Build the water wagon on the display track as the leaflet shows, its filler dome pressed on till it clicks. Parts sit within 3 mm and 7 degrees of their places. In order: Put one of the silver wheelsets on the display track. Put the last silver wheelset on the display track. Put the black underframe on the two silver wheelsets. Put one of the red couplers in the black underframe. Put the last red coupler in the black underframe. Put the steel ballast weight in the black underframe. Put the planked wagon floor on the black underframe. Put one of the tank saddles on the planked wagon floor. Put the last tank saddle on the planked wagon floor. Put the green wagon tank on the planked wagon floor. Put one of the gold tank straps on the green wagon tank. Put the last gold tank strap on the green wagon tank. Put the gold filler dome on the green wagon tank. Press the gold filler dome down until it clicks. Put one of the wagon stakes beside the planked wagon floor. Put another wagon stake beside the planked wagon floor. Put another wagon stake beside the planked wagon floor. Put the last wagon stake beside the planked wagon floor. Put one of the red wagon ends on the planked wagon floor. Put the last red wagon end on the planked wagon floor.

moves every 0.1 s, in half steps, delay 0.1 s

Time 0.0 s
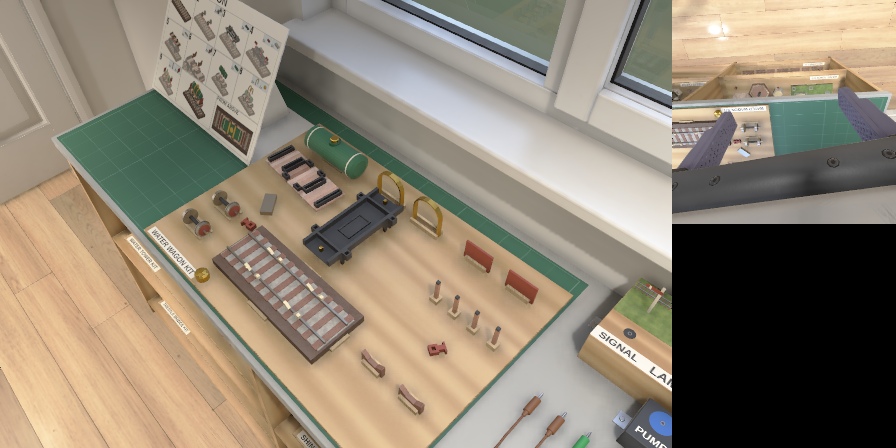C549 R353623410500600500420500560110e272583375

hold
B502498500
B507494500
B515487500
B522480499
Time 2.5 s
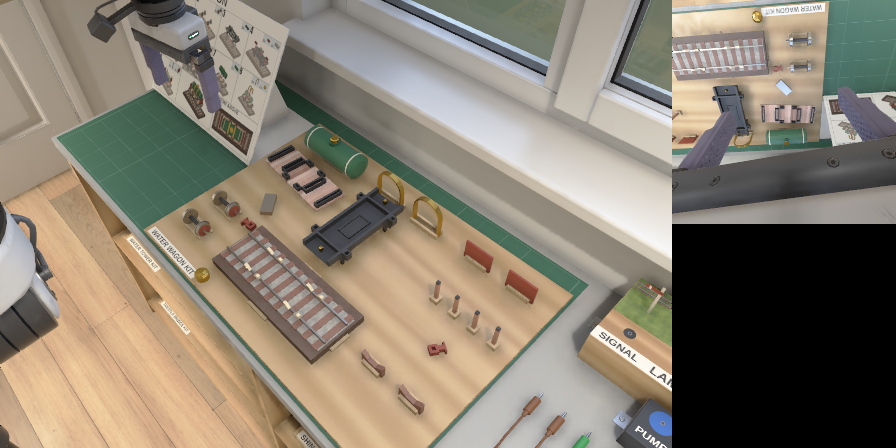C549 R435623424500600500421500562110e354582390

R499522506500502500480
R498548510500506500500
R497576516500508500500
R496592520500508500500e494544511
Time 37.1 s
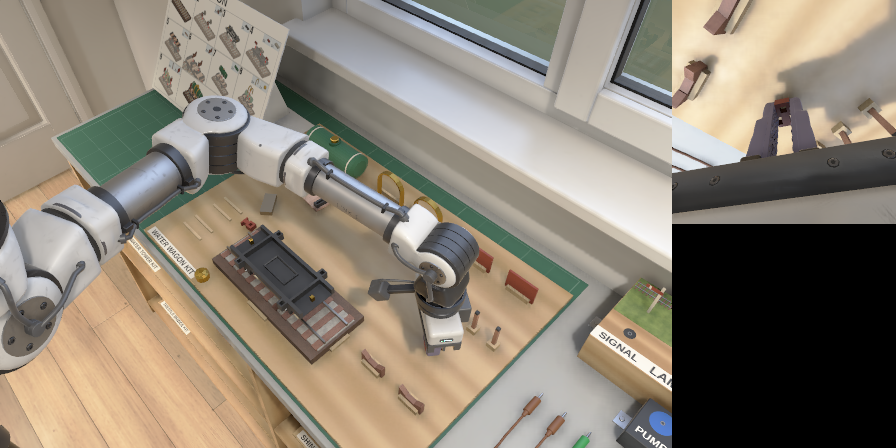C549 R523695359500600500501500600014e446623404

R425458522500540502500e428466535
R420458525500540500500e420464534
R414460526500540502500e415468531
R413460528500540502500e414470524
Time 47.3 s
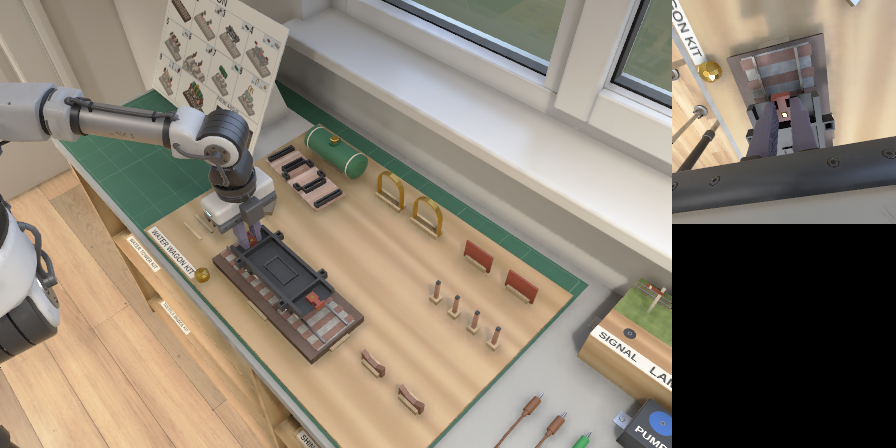C549 R451686403501600500573499568014e362612402

hold
hold
R500496500
R500486500
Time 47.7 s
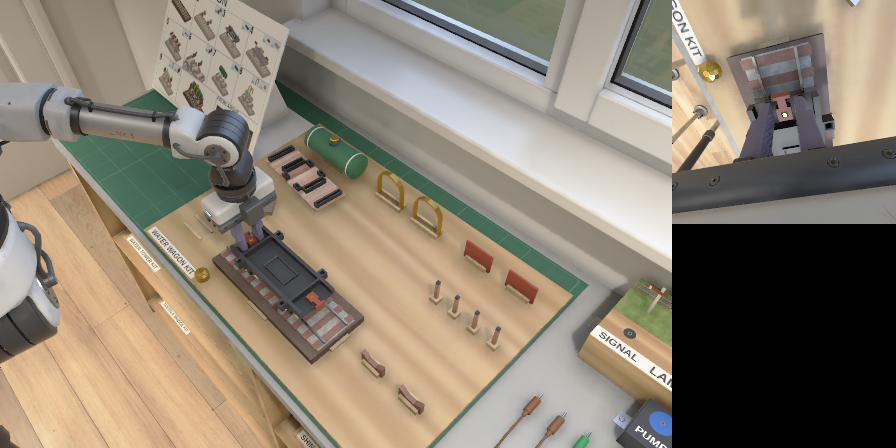C549 R452686403501600500573499568023e362612402

R500476508500492500540
R502470523500480500500
R504474542500470500500
R505484558500464500500
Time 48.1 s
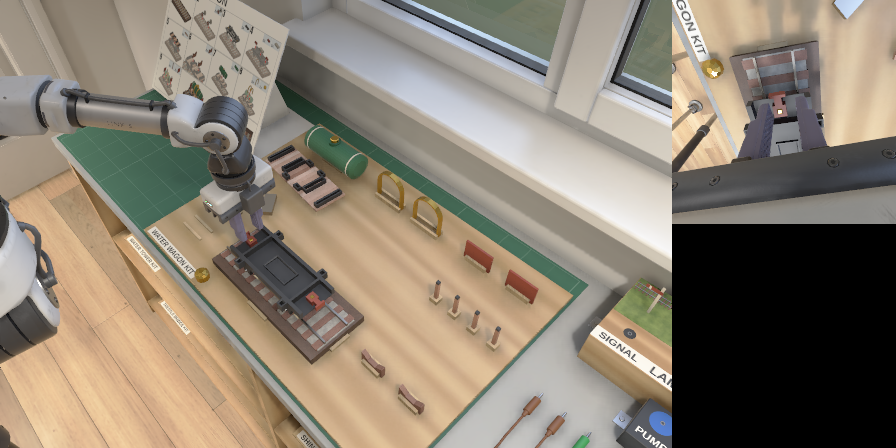C549 R452680407501600500565499576040e362610402

R507496573500464500500e511496506
R507506579500464500500e517500509
R507514581500466500500e519504510
R507520581500466500500
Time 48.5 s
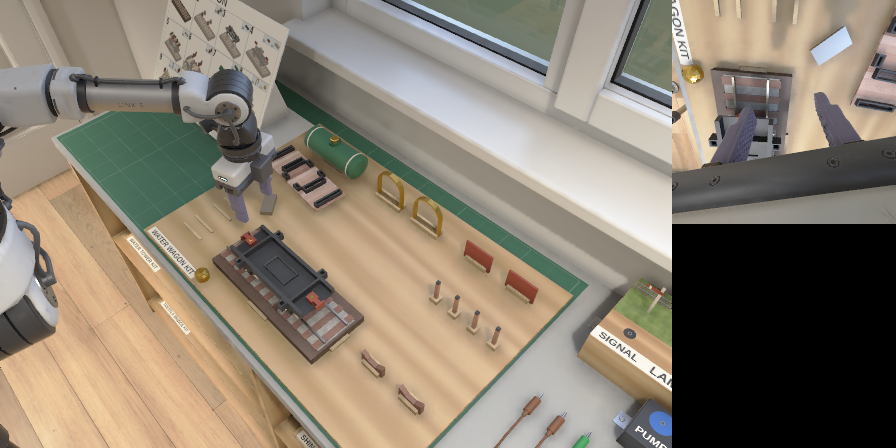C549 R453681423500600500543500590063e365610404

R506528576500466500500
R505534568500466500500
R504542552500468500500
R502540531500474500500
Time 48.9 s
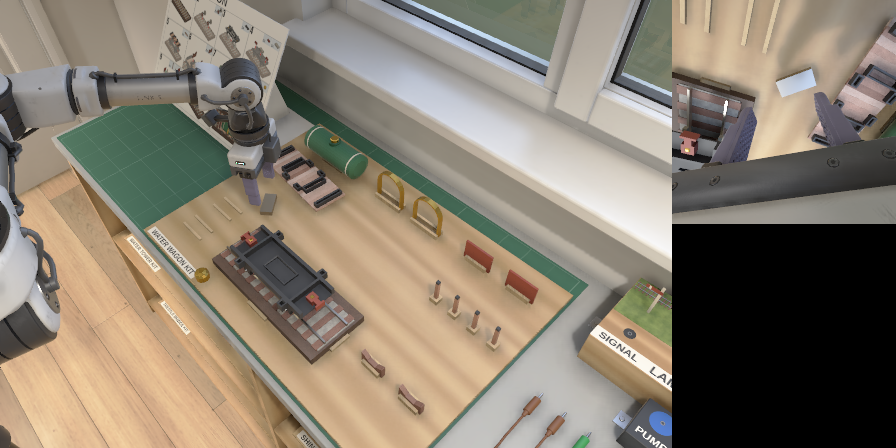C549 R454688436500600499520501598063e370615406

R501530516502484500500
R501516504502492500500
hold
hold
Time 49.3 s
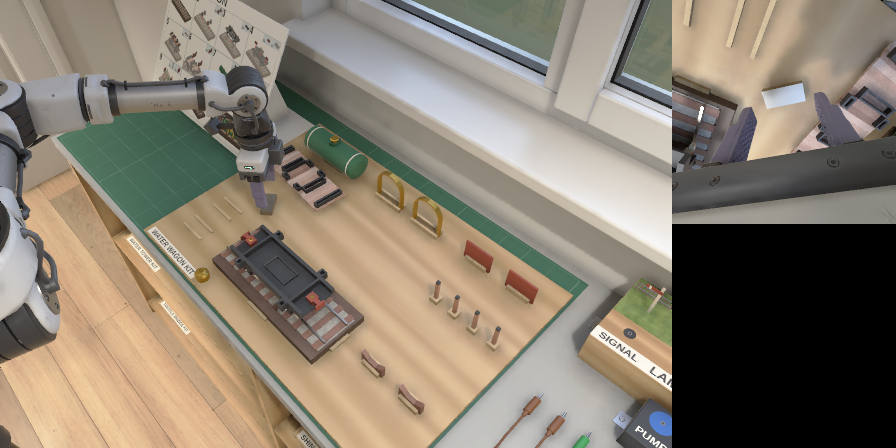C549 R454692438500600500512500599063e371618407

hold
hold
hold
R498498502
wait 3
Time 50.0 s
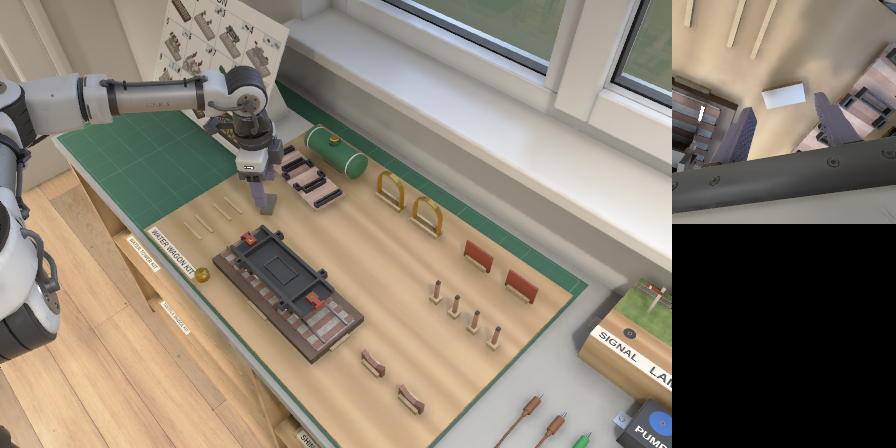C549 R454692439500600500512500599063e371617407

R500512500
R500526500e504510501
R500532498e504510501
R502530498
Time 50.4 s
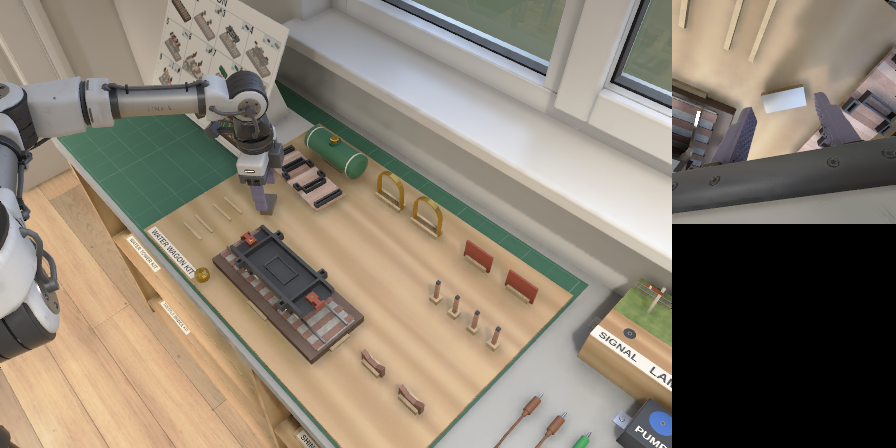C549 R454696438500600500513500599063e371619407

R500526500500500498500
R500518502
R498514500
R500510498
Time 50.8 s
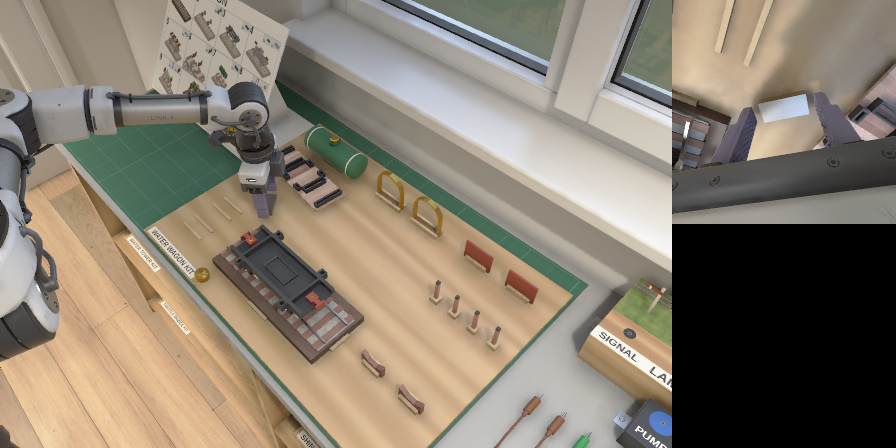C549 R454700438501600500513500599063e371621406

R500506500
hold
hold
R500500500500500500483
hold
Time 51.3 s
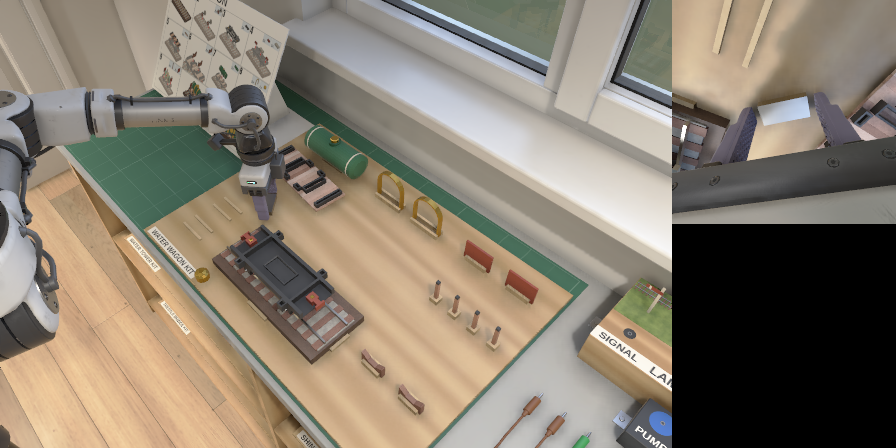C549 R454701438501600500513500599063e371622406

hold
hold
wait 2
R500496500500500500496
R500488500
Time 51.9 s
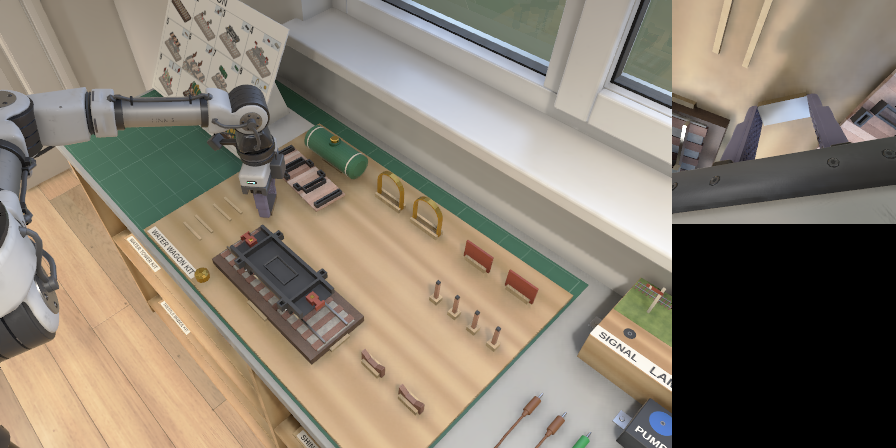C549 R454701438501600500513500599050e371622406

R501466496500494500500
R502444488500486500500
R506426469500476500500e490456498
R510420447500468500500
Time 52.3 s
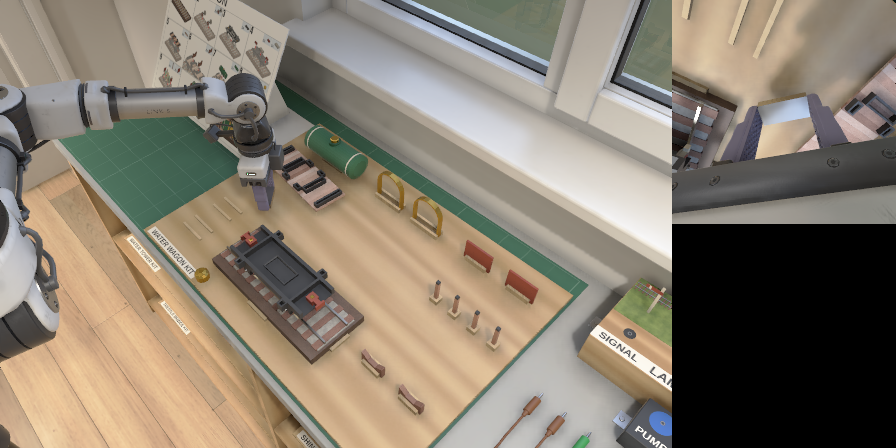C549 R454691436501600500503500600050e370617406

R516428426500464502500
R519444412498462500500
R520462404498462500500
R521474398498462500500e507482503
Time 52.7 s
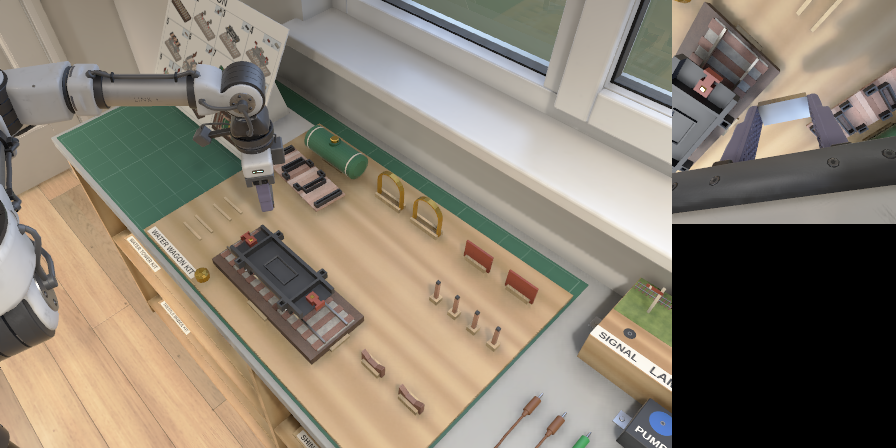C549 R458678419501600500477500597050e369611406

R522484396500462502500e521484508
R521492398500462502500e522490510
R520502404498462500500e531502510
R518508414498462500500
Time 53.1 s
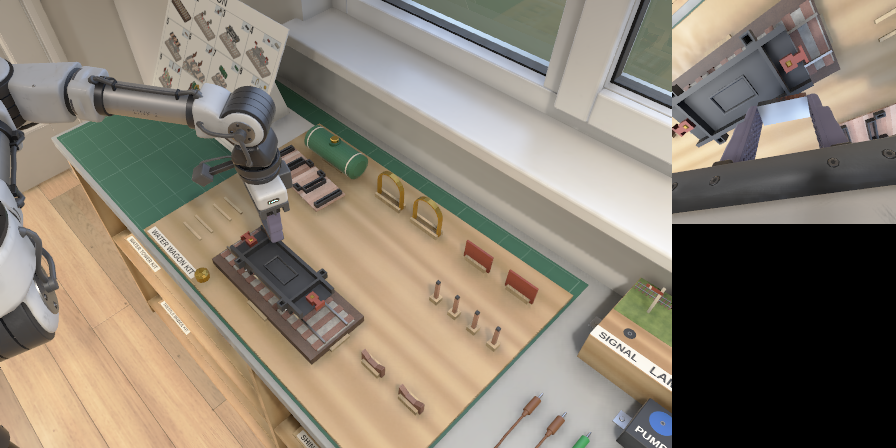C549 R463676398500600501452500587050e374609408

R515518432500462500500
R511524451500464500500
R505524472498476500500
R502520490
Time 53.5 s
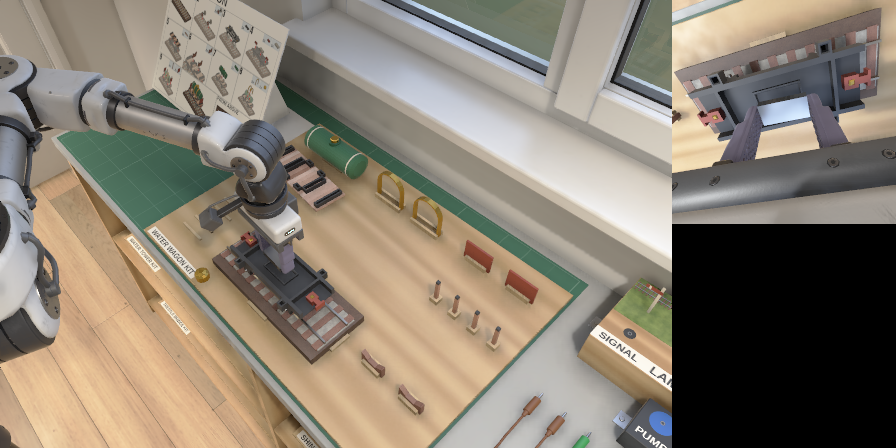C549 R465681387500600500433500574050e379611410

hold
hold
R500500500
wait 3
R500504500
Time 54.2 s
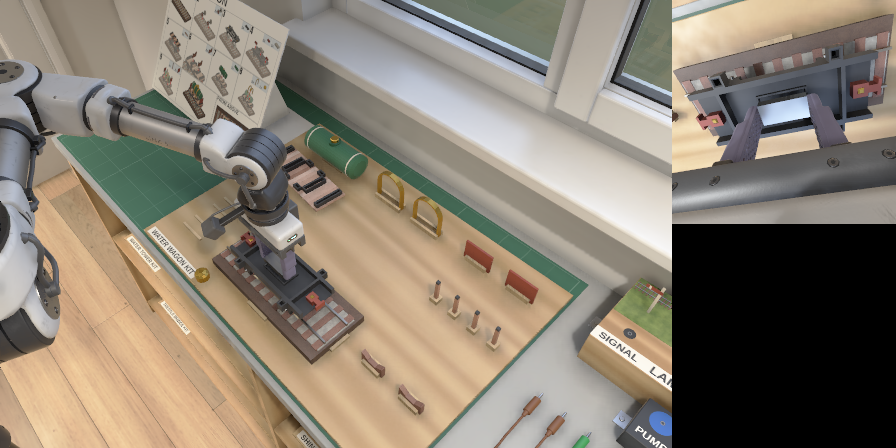C549 R465682387500600500432500574050e379612410

R502510500
R502512500
R500510500
R500506500
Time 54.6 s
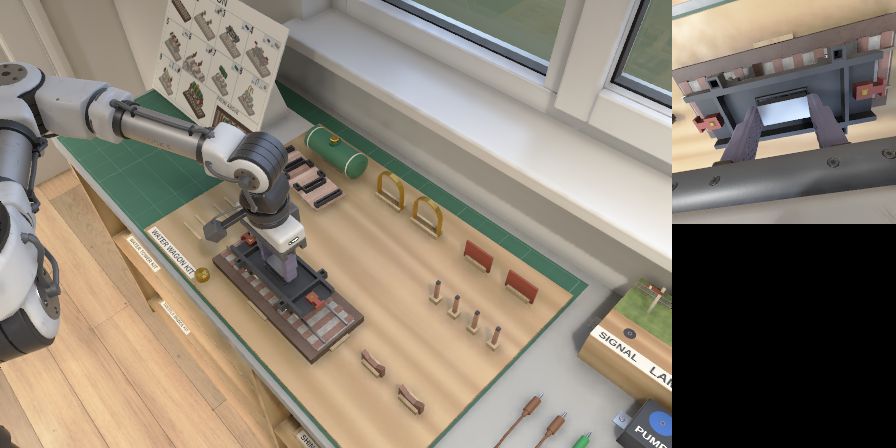C549 R466684387500600500432500574050e379614410

R500504500
hold
R500502500
R500500500
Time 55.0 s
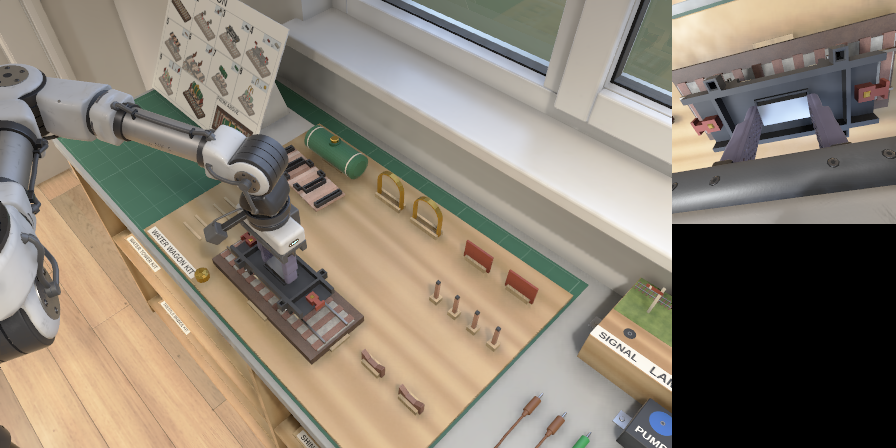C549 R466685387500600500432500574050e379614410

hold
R500500500500500500510
R500500500500500500508
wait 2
R500498500
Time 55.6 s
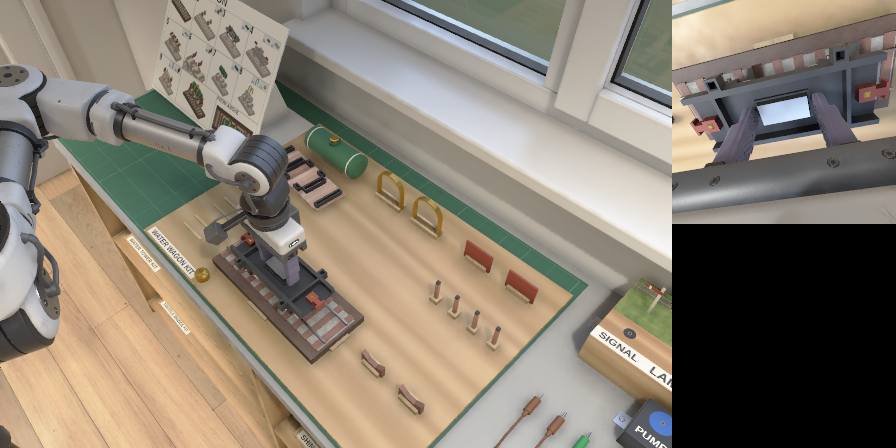C549 R466685387500600500432500574060e379614410

R500492500
R499482504500500500540
R501474529500502500540
R503472558500504500540e491476496
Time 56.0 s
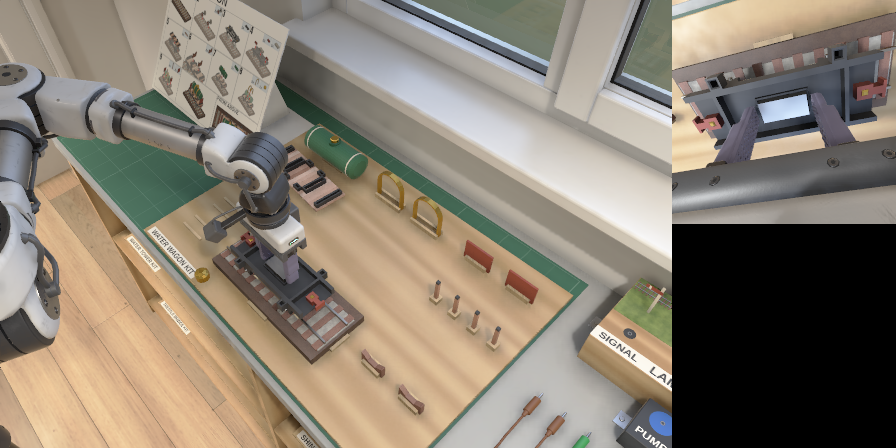C549 R466682389500600500433500574063e378613409

R508482589500504500540
R510496606500504500528
R511510616500504500500
R512512618500504500500
